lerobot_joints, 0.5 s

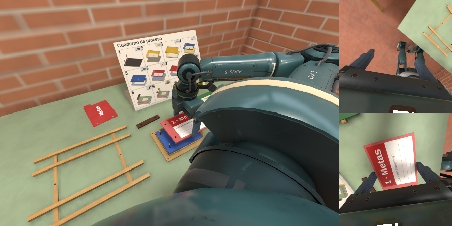R joints 88 105 -94 136 -94 87 -35, 252 -397 75, -2 -1 -100, -92 39 1, 109. L joints -9 121 42 119 -48 98 -133, 304 284 322, 0 0 -100, 0 -100 0, 110. Torso joints 351. Base. Head -54 43. Camera 78 -67 465, 43 -59 -68, -81 -59 0
{"right_j1.pos": 88.4, "right_j2.pos": 104.7, "right_j3.pos": -94.1, "right_j4.pos": 136.0, "right_j5.pos": -93.7, "right_j6.pos": 87.0, "right_j7.pos": -35.4, "right_grip.pos": 100, "left_j1.pos": -8.8, "left_j2.pos": 120.8, "left_j3.pos": 41.8, "left_j4.pos": 119.3, "left_j5.pos": -47.9, "left_j6.pos": 98.4, "left_j7.pos": -133.4, "left_grip.pos": 100, "t1.pos": 351.3, "forward.pos": 0.0, "left.pos": 0.0, "turn_left.pos": 0.0, "pan.pos": -53.7, "tilt.pos": 43.0}

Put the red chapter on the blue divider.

{"right_j1.pos": 87.3, "right_j2.pos": 100.9, "right_j3.pos": -94.7, "right_j4.pos": 137.0, "right_j5.pos": -94.9, "right_j6.pos": 85.6, "right_j7.pos": -30.1, "right_grip.pos": 94, "left_j1.pos": -8.7, "left_j2.pos": 120.8, "left_j3.pos": 41.9, "left_j4.pos": 119.4, "left_j5.pos": -47.8, "left_j6.pos": 98.5, "left_j7.pos": -133.4, "left_grip.pos": 100, "t1.pos": 351.3, "forward.pos": -0.1, "left.pos": -0.1, "turn_left.pos": 0.0, "pan.pos": -53.6, "tilt.pos": 43.0}
